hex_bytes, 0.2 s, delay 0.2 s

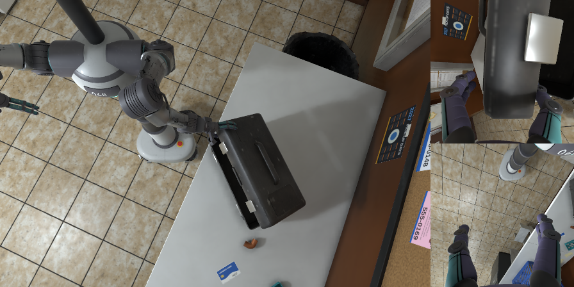R -530 689 242, 0 100 0, 100 0 1, 83, tips 0 -50 96, 8 49 97, -8 49 97. L 37 957 255, 77 64 1, -61 74 -28, 69, tips 0 41 96, 8 -39 97, -8 -39 97. Camera 2135, -1 98 21, 100 1 0

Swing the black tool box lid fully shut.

8008008008008008000008008008008008008008008008007F08A481387E82982F319800800800800800800800800800
